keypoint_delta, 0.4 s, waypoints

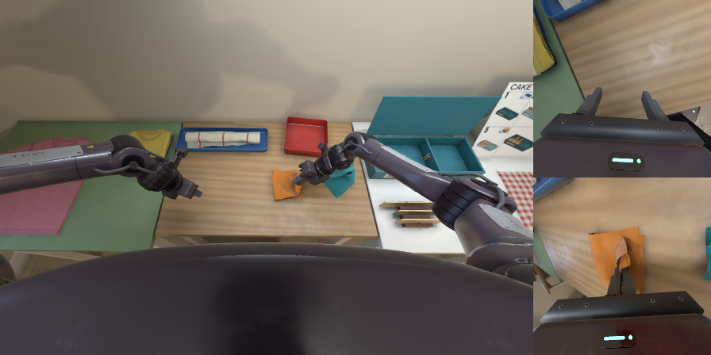R 117 725 362, -59 81 -3, 81 59 4, 2. L -264 634 291, 0 97 26, 90 11 -42, 72. Base. Head 0 62. Camera 755, 0 88 47, 100 0 0

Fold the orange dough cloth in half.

R500500500479485499518513501 L500500500500500500500500500 B500500500 E500500
